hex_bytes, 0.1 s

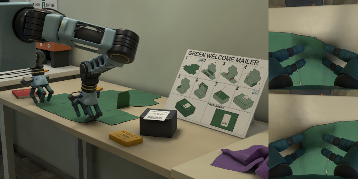R -201 518 1641, -14 98 15, -64 -21 74, 36, tips 19 -27 111, 19 25 109, -19 25 110, -19 -27 111. L -430 519 1900, 13 98 -17, -64 21 74, 36, tips 19 27 112, 19 -24 109, -19 -24 109, -19 28 112. Base. Camera 524, 0 23 97, 100 1 0

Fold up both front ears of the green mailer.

80881F7C5800800800B328008008008008008008008008008008008008067DA7BC80A7FA801B31800800800800800800800800800800800800800800800
